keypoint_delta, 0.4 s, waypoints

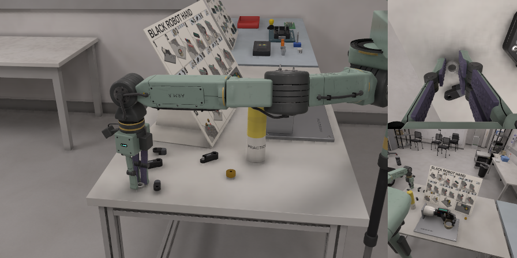R -161 589 952, 0 100 0, 41 0 91, 20. Base. Camera 609, -1 43 90, 100 2 0

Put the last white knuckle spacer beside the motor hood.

R512460511508500518493500482 B500500500
